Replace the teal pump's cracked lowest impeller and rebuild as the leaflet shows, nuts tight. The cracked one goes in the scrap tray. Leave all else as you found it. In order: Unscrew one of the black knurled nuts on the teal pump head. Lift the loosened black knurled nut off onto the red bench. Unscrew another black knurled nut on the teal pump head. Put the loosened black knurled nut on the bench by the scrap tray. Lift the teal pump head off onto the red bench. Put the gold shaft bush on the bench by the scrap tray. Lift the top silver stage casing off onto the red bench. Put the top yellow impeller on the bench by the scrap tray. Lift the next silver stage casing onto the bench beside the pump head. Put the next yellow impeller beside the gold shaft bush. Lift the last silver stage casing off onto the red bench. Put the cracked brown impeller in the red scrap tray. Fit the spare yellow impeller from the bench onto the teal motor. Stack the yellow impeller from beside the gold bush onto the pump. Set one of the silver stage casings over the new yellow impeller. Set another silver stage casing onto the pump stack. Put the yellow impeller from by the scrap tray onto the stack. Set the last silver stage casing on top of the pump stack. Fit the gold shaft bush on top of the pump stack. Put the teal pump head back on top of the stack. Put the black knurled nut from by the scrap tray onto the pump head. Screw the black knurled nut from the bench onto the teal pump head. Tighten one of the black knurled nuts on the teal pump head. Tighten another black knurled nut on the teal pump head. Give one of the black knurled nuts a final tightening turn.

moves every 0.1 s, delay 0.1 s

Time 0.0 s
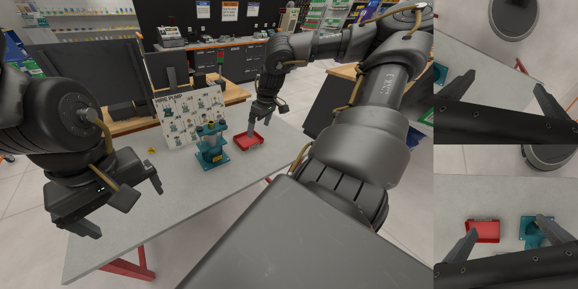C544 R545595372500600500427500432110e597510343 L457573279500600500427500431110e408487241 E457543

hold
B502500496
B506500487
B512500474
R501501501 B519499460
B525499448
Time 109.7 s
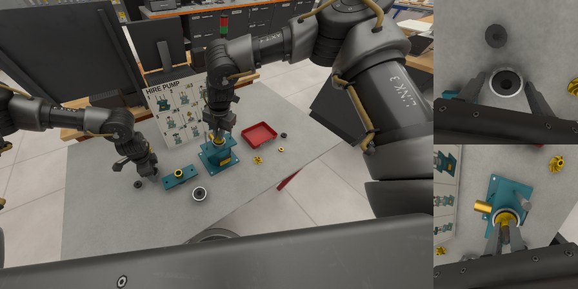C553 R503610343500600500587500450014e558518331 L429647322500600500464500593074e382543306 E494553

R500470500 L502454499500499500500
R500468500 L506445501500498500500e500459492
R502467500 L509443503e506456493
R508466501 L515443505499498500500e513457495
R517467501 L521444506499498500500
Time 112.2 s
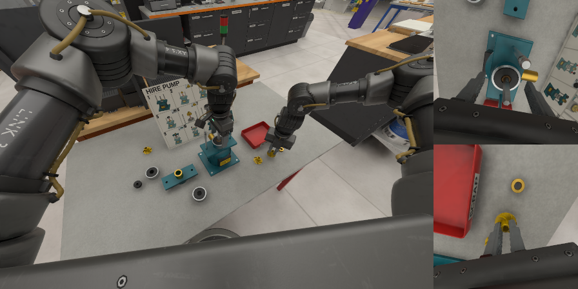C553 R567644346500600499587500450014e613540323 L502615343500600500450500587074e451521317 E494553

R499509500 L500512500
R499504500 L500506500500500500500
hold
R500501499
hold
R500501499500500500517 L499500500500500500472
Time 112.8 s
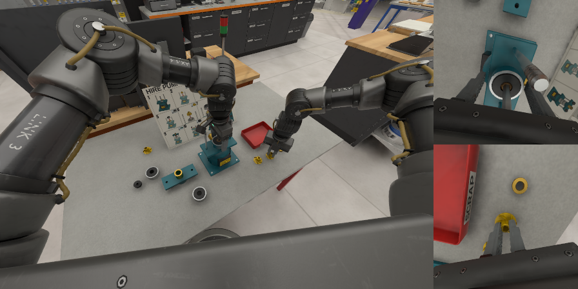C553 R567647347500600500587500450014e612544324 L502620343500600500450500587074e452526318 E494553

hold
hold
hold
hold
hold
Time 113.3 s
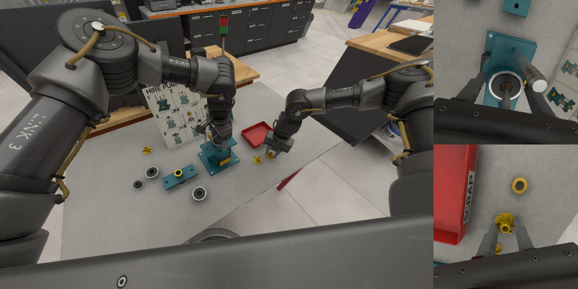C553 R567648346500600500587500450031e612544324 L502620343500600500450500587074e451526318 E494553

hold
hold
hold
hold
R500491500 L500491499
R500481500 L500482499
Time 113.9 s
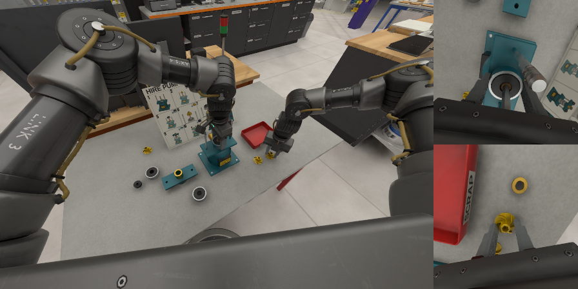C553 R567647346500600500587500450031e613544324 L502620343500600500450500587056e451526318 E494553

R499466500 L500472499
R497455499 L500466499
R494446499e501464493 L500463500
R491443500e498461493 L500463500
R486442500 L498462499
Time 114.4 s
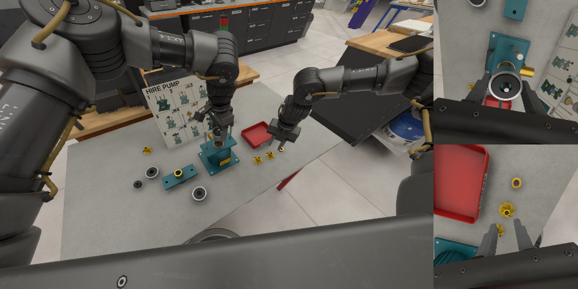C553 R565627346499600501587501450031e614533321 L502604343500600500450500587056e450517316 E494553

R480444499 L495462499e496473489
R472447499 L481463497500501500500e483472489
R466451499e471459499 L466468495e467474491
R459458499e464460501 L452478493500501500500
R452462499 L444487492500502500500
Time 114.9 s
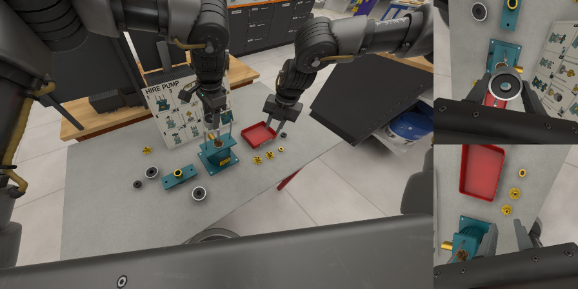C553 R553600346499600501587501450031e606514319 L493587342500600500451500587056e443504311 E494553

R448472498 L441496491
R446478498 L441500491499502500500
R444486498 L442503491
R442492498e447493508 L442505491500502501500e449499485
R441499498e446497507 L442507491500502501500e451501483
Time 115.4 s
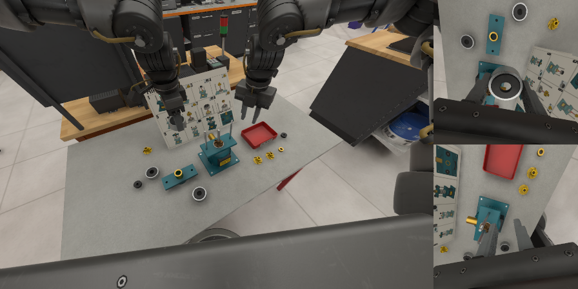C553 R526588345500600500587500450031e584503323 L464586337500600500454500589056e415501307 E494553

R443505498 L441510490500502500500e451504482
R454516498 L442514490499502500500
R468528499 L444517492500502500500
R485540500 L447522492500502501500
R496545501 L450526492500502501500
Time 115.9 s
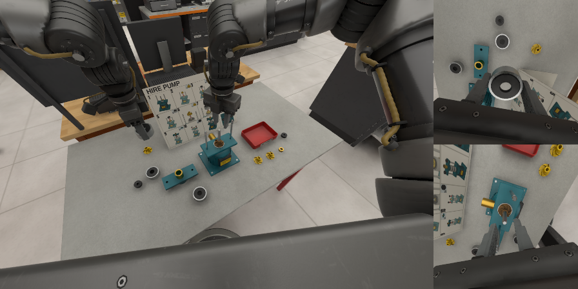C553 R504596345500600500587500450031e562506327 L435593333501600500457500590056e391505298 E494553

R500544500 L453532492500502501500e466521485
R501540500 L456537493500502500500e469523486
R500531499 L461543494500502500500
R500522500 L466547495500502500500
R501512500 L474551496500502501500
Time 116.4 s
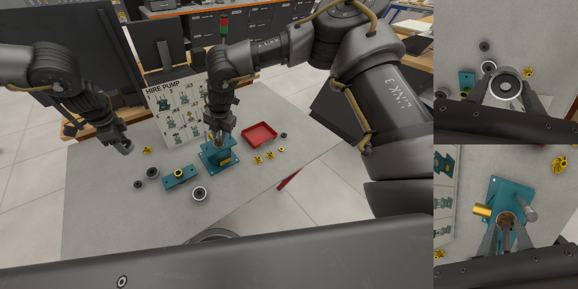C553 R503615345500600500587500450031e558520332 L413612329500600500461500592056e373516291 E494553

R501506500500500500476 L480553497
L487553498501501500500
L492551498501501500500e494540504
L496544499501501500500e495539503
L499536500
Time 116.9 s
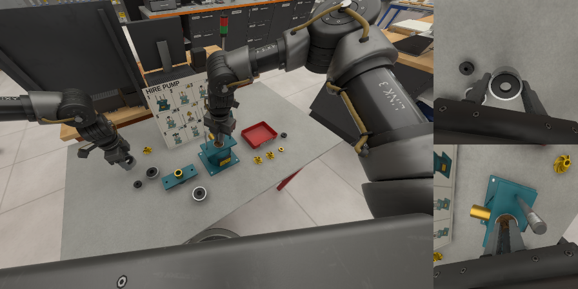C553 R503618345500600500587500450014e558522333 L405638328499600500463500593056e367535292 E494553

L501525500
L501517500
L501509500
L500505500500500500518
hold
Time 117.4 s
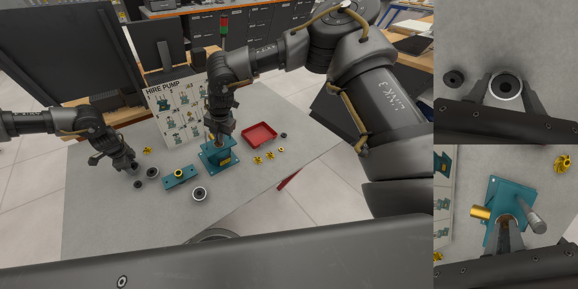C553 R503618345500600500587500450014e558523333 L404649328500600500463500593056e367545294 E494553

hold
hold
hold
hold
R500492500 L500493500
R500483500 L500484500
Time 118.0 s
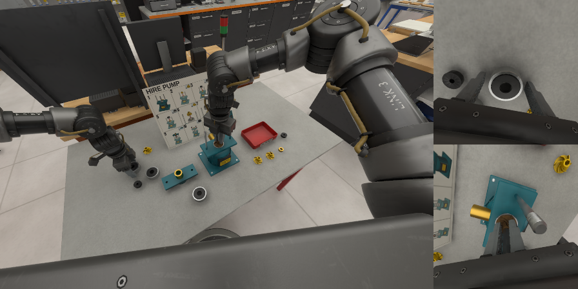C553 R503618345500600500587500450014e558523333 L404649328500600500463500593074e367546294 E494553

R500474500 L501474503500501500500
R500471500 L503469508500503500460
R500470500 L507472521500505500460
R500469500 L511479536500507500460e522486519
R500469500 L513488544500509500464e531489526
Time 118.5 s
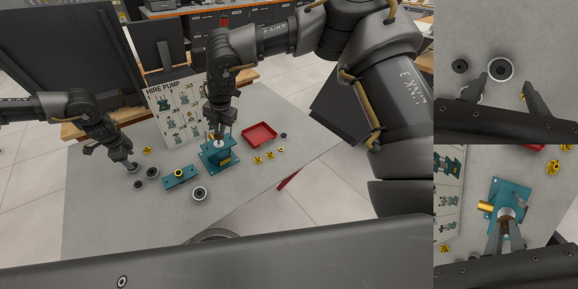C553 R503605345500600500587500450014e559515331 L406636334500600500468499595060e368539294 E494553

R501469501 L513495545500509500500
R506467504e505473487 L511501538500508500500
R513466508e510471485 L509506529500506500500
R527472517e520478488 L505509518
R539482524e528489494 L503510509
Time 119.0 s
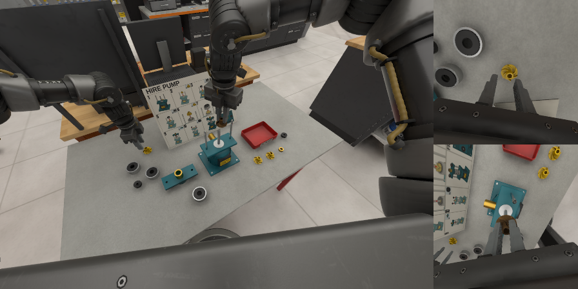C553 R507588347500600500587500450014e562503325 L412635353500600500481500598031e383537306 E494553

R547493530e531498498 L502506504501501501500
R550501531e530502499 L501502502
R549507531
R547511530
R546517529
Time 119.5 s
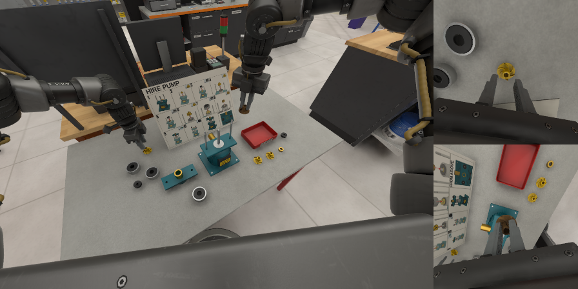C553 R530587362499600500587500450014e576501323 L412638354499600500482500598031e385539308 E494553

R545523529
R542530527
R537537524
R530543519
R524548515e511536511
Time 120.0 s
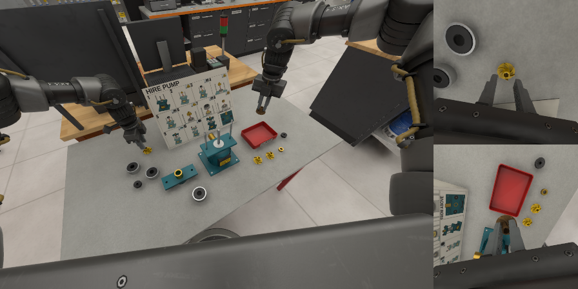C553 R551601375500600499587500450014e585511327 L412638354499600500482500598031e385539307 E494553

R518550511e511541511
R512548508e508541510
R507542504
R503535502
R500523500
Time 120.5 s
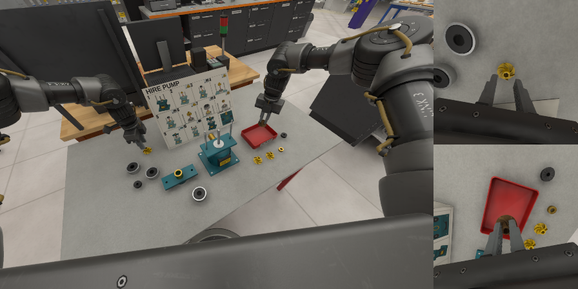C553 R558625379500600499587500450014e589530332 L412638354499600500482500598031e385539307 E494553

R500516500
R500508499 L500500500
hold
hold
hold
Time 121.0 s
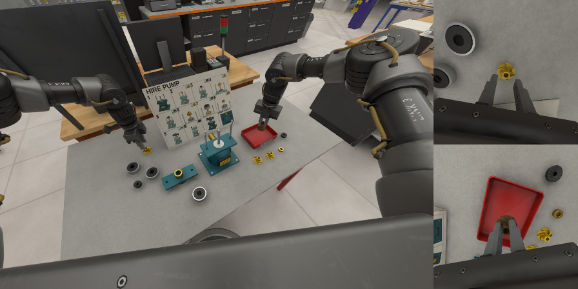C553 R558631380500600500587500450014e589535333 L412638354499600500482500598031e385539308 E494553

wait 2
R500505498 L499505500500497500500
R500512496 L497511499500495500500
R500521496 L497517499500495500500
R499527498 L499519500
R500528499 L500517500500499500500
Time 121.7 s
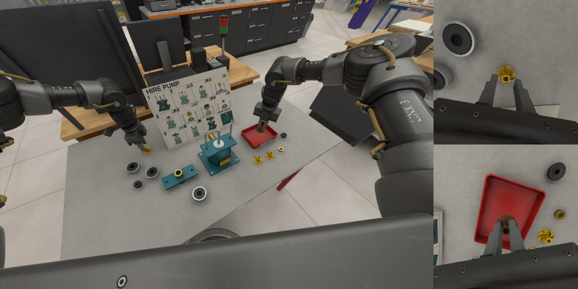C553 R558635379500600500587500450014e590538333 L411642354499600500477500597031e385542308 E494553

R500523500 L500512500
R500515500 L500506500
R500510499 L500503499500500500476
R500505499
R500504500500500500517 L500500500
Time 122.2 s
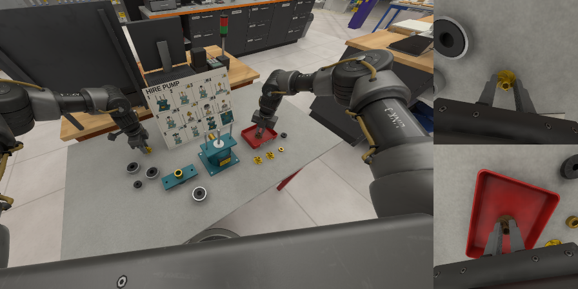C553 R558646378500600500587500450014e588545334 L411647354499600500476500597031e386546308 E494553

hold
hold
hold
hold
hold
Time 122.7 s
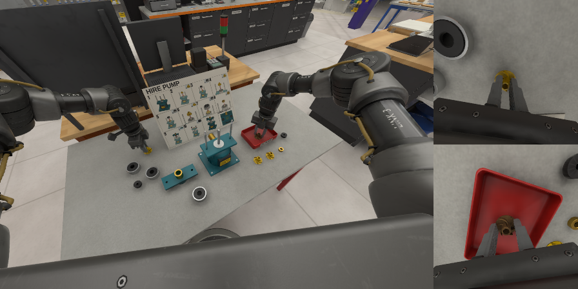C553 R558647378500600500587500450031e588546334 L411647354499600500476500597014e386546309 E494553

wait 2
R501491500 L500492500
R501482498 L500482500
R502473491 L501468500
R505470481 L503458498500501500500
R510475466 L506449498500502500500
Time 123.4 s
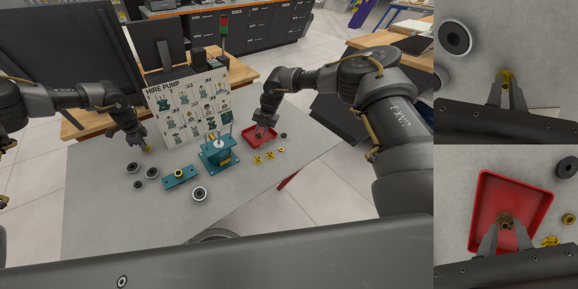C553 R558641377500600500587500450031e591541333 L411641354499600500476500597014e385542307 E494553

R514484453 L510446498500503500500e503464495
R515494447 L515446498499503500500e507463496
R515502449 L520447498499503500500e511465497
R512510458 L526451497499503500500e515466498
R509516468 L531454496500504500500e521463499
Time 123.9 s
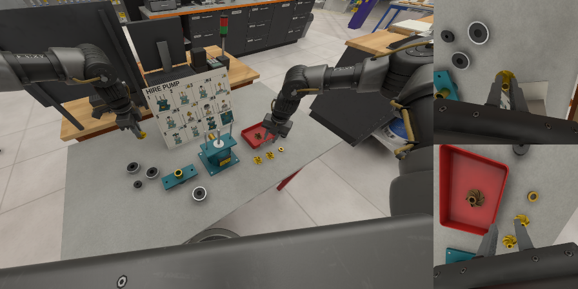C553 R564634356500600501587500450031e608535325 L417615353500600500480500598015e386524305 E494553

R505516482 L537458496500504500500e525465500
R503514491 L542463495499504500500e527472502
R500508497 L547469494499504500500e532474503
L549474494500503500500e536474502
L552478494500503499500e537479503
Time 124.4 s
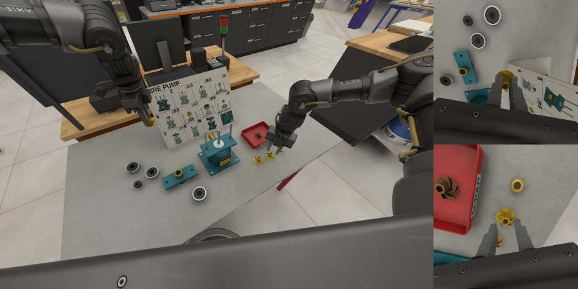C553 R567640347500600500587500450031e613539323 L436594351499600500487500599014e398508305 E494553

L554482493500504499500e537486505
R500500500 L555487493500504499500
L555490494500504500500
L556493494499504500500
L556496493500503500500
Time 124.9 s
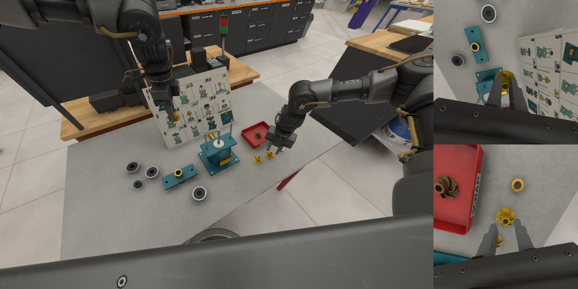C553 R567640347500600500587500450031e613539323 L463585348499600500493500600014e418501308 E494553

L556499493500503500500
L556501493500503499500e546501502
L552506494500503499500
L546512494
L534519495500502500500
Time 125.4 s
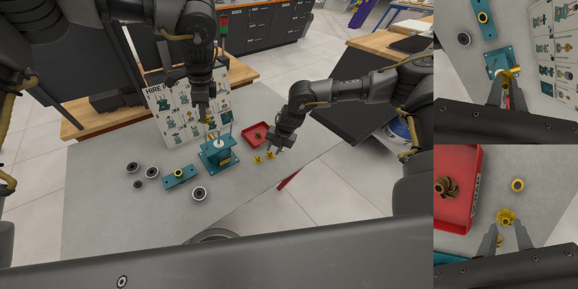C553 R567640347500600500587500450031e613539323 L491585345499600500498500600014e441502310 E494553

L520523498
L508521500
L502515500
L500507499
hold
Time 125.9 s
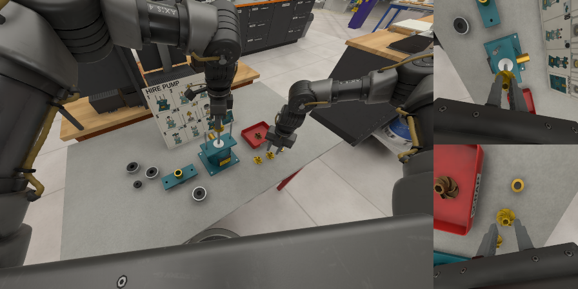C553 R567640347500600500587500450031e613539323 L501595343499600500500500600014e450509312 E494553

L500500499
hold
hold
hold
R500506500 L499500500
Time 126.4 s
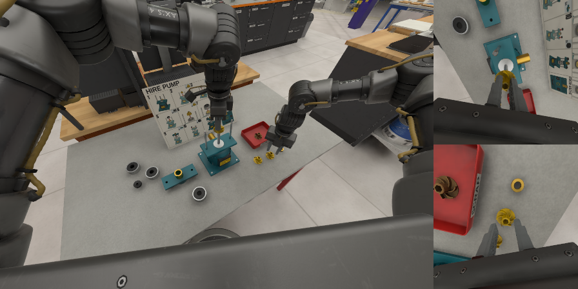C553 R567640347500600500587500450031e613539323 L501596343499600500500500600014e450509312 E494553

R500513500 L499501500
R500517500 L500504501500499500500
R500514501 L500506501
R500509500 L500506500
R500504500 L500505499
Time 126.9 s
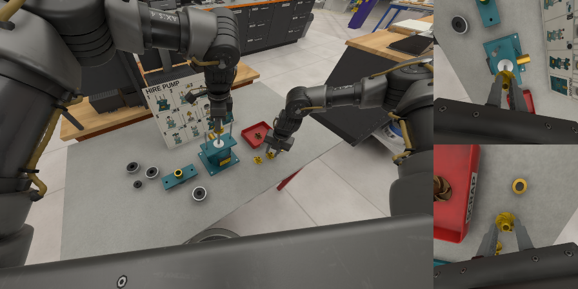C553 R567646347500600500587500450031e612543324 L501597343499600500499500600014e450510313 E494553

hold
L499501500
R500500499
R500500499500500500476
hold
hold
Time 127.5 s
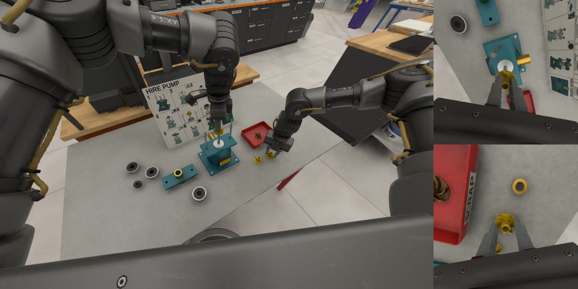C553 R567647347500600500587500450031e612544324 L501598344500600500499500600014e450511313 E494553

hold
hold
hold
hold
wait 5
L500508499
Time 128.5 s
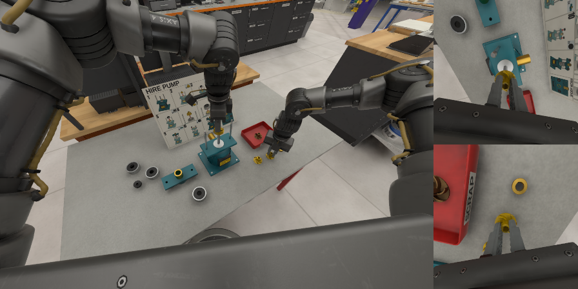C553 R567647347500600500587500450014e612544324 L501598344500600500499500600014e450511313 E494553

L500516499
L499524500
L499528500
L499530499
L499528500e502516505
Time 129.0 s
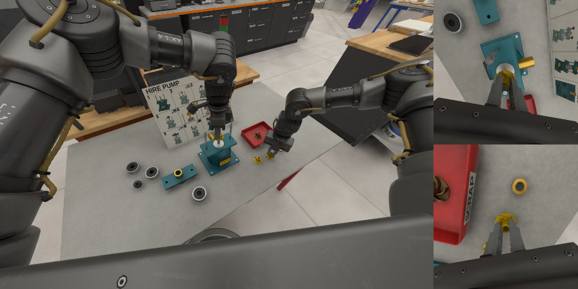C553 R567647347500600500587500450014e612544324 L501608344500600500499500600014e450517316 E494553

L499524500
L500518500
L500511500
L499505500500500500517
L499502499
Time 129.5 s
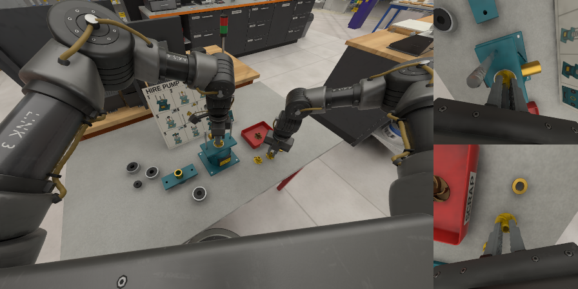C553 R567647347500600500587500450014e613544324 L501618344499600500499500600014e451523318 E494553

hold
hold
hold
hold
R500499500 L501498500
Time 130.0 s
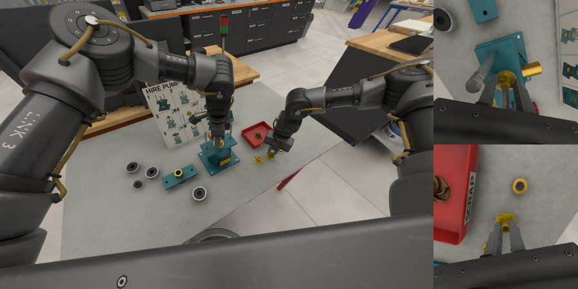C553 R567647347500600500587500450014e613544324 L501618343499600500499500600031e451524318 E494553

R500492500 L500491500
R499484501 L500481500
R497471504 L500467500
R495462508 L500455499
R493454513e494469499 L497449499
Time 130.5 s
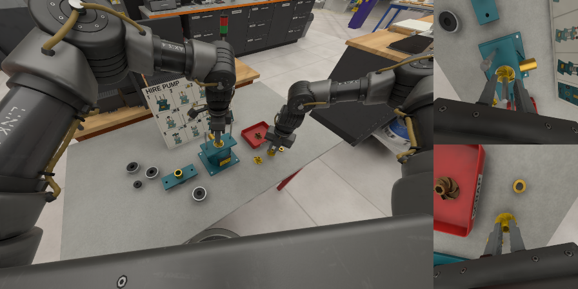C553 R566639348500600500587500450014e613540323 L501609343499600500499500600031e450519316 E494553

R491451517e489467500 L492449498
R489449521e487467500 L477457497500499500500
R488451522e484471501 L461469494500497500540e462474490
R487451523e482471501 L448481492500497500540
R486452523e478470501 L443490491500497500539
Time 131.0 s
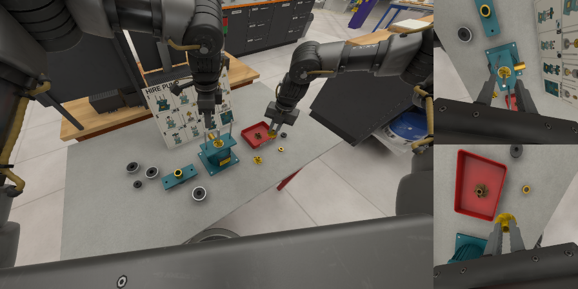C553 R561614357500600500587500450014e608525323 L490588342500600500497500600042e441504311 E494553

R488455522e475466499 L441498490500497500500
R489458521e475468498 L441501491499496500500
R491464518e479476498 L441503491499496500500
R493472514 L442506491500496500500
R496481509 L443509490500497501500
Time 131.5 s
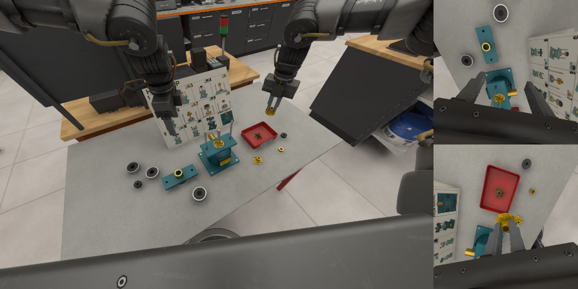C553 R556594368500600500587500450014e597510323 L461588337500600500491500600074e413501306 E494553

R497487506 L443511490500496501500
R499494503 L443515491499496500500
L444518492500496500500e456513481
L446524492500496500500e461515481
R500500500 L450528492500496501500
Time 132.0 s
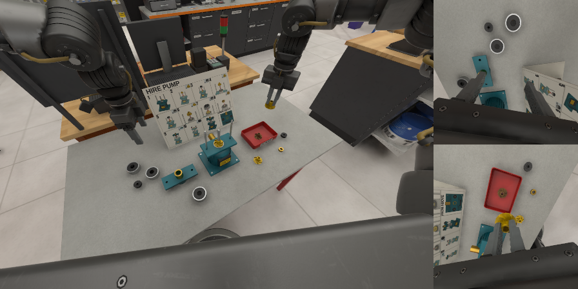C553 R555589370500600500587500450014e593507322 L432595333500600500484500599074e388507298 E494553

L453534492500496501500
L457539493500497500500
L463545494500497500500
L469549495500496500500
R500500500 L477551496e489531501
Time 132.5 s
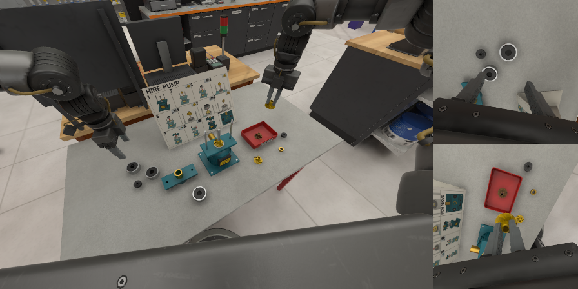C553 R555589370500600500587500450014e593507322 L411614329500600500478500598074e371519291 E494553

L485550498500497501500
L491544499e495533505
L495536499501498500500e494533502
L498526499
L499517499
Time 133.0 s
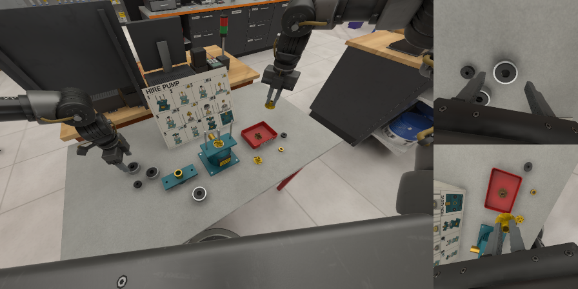C553 R555589370500600500587500450014e593507322 L404637328500600500474500597074e367536292 E494553

L500508500
hold
L501500500
hold
hold
L500508500
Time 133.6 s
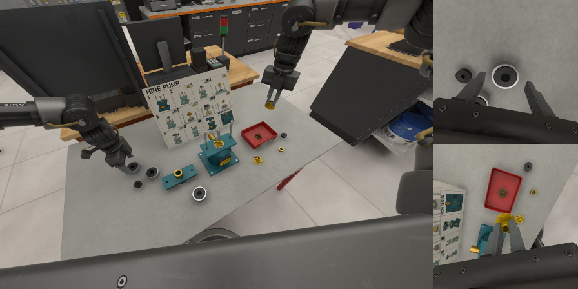C553 R555589370500600500587500450014e593507322 L404640328500600500474500597074e366539292 E494553

L501516500
L501521500
L500519500
L500513500
L500507500500500500500
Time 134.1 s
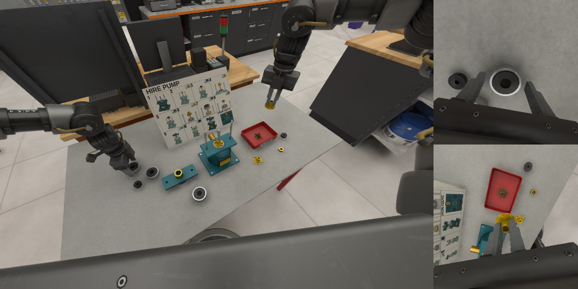C553 R555589370500600500587500450014e593507322 L405647328500600500474500597074e367544294 E494553

hold
hold
hold
L500500500500500500472
hold
hold
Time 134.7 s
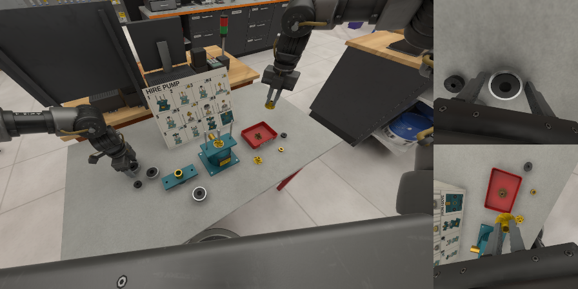C553 R555589370500600500587500450014e593507322 L405649328500600500474500597074e368545294 E494553

hold
hold
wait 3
L500491499
L500481499
L501467500500499500500
